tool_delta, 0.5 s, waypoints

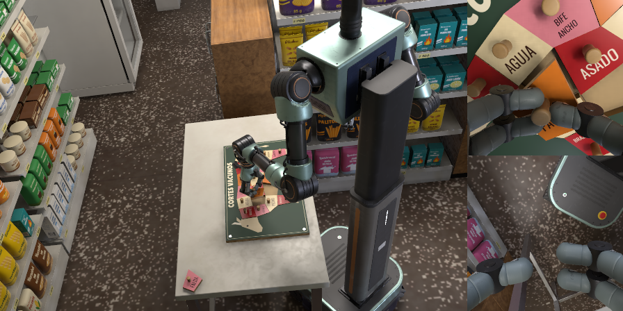R 333 1476 1607, -1 100 -6, -34 -6 -94, 18, tips 0 -18 129, 12 17 131, -12 17 130. L -97 1489 1281, 7 99 -11, 66 4 75, 3, tips 0 11 129, 12 -9 131, -12 -9 130. Base. Camera 2375, -9 70 71, 99 12 0

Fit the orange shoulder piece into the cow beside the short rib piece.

R499500500500500499501t500500500i500500499m500501500 L501508522500499500497t500499500i500502499m500500500 B500499500
